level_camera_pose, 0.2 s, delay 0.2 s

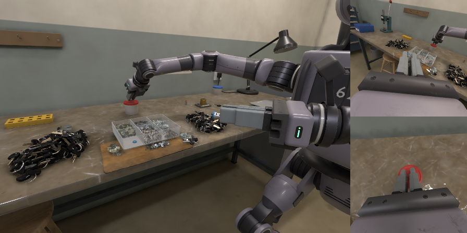R -208 218 827, -48 70 54, 75 0 67, 12. L 104 110 314, -88 8 47, 47 0 88, 11. Camera 303, 1 35 94, 100 -3 0
R448555457452570554575500567012 L526528328412508547547500588011

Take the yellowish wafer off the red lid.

R448554456441570541557500582010 L526528328412508546547500588000
